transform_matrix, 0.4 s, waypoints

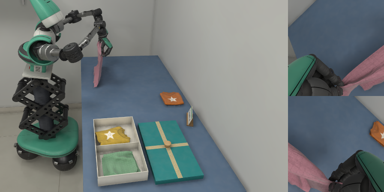R 457 -145 262, -39 1 -92, 92 0 -39, 0, tips 15 43 124, 22 54 126, 4 47 125, -13 47 121, -28 49 109. L 456 151 261, -40 1 -92, -92 0 40, 0, tips 14 -43 124, 22 -53 127, 3 -49 126, -13 -47 122, -27 -49 109. Base. Camera 325 -1895 990, 22 82 -52, 97 -22 7
right matrix: 0.002 0.919 -0.394 0.457 1.000 0.000 0.006 -0.145 0.006 -0.394 -0.919 0.262; gripper: 0.000; thumb: 0.015 0.043 0.124; index: 0.022 0.054 0.126; middle: 0.004 0.047 0.125; ring: -0.013 0.047 0.121; little: -0.028 0.049 0.109
left matrix: -0.006 -0.916 -0.400 0.456 -1.000 0.004 0.006 0.151 -0.004 0.400 -0.916 0.261; gripper: 0.000; thumb: 0.014 -0.043 0.124; index: 0.022 -0.053 0.127; middle: 0.003 -0.049 0.126; ring: -0.013 -0.047 0.122; little: -0.027 -0.049 0.109
base: 0.000 0.000 0.000

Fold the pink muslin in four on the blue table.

right matrix: -0.002 0.943 -0.332 0.507 1.000 0.004 0.007 -0.145 0.008 -0.332 -0.943 0.213; thumb: 0.021 0.083 0.100; index: 0.018 0.029 0.114; middle: 0.005 0.035 0.119
left matrix: -0.002 -0.941 -0.338 0.505 -1.000 0.003 -0.001 0.150 0.002 0.338 -0.941 0.211; thumb: 0.021 -0.084 0.100; index: 0.019 -0.025 0.113; middle: 0.006 -0.035 0.118; little: -0.028 -0.050 0.109
